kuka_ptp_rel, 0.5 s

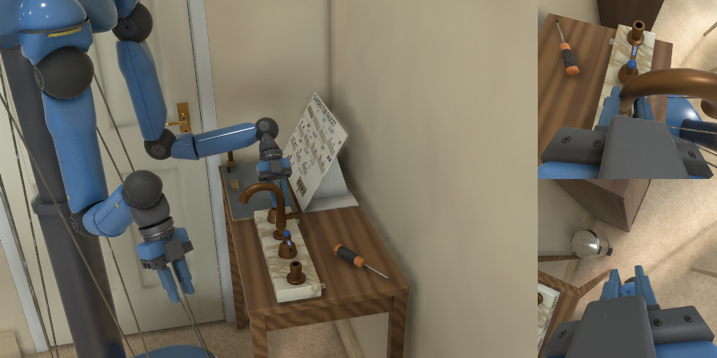R joints 40 -10 139 0 -107 0, 331 -426 271, 29 -24 -93, -64 -77 0, 24. L joints 8 -1 103 41 -91 -75, 473 120 164, 22 -64 -74, -95 -32 -1, 24. Torso joints 824. Base. Camera 654 -1325 1009, -13 88 -47, 99 12 -6

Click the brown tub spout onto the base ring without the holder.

R: PTP_REL {A1 -0.09, A2 -0.01, A3 0.03, A4 -0.05, A5 -0.01, A6 0.06}
L: PTP_REL {A1 3.20, A2 -0.42, A3 -1.40, A4 4.15, A5 -0.05, A6 -3.42}
L: GRIP(0.2)
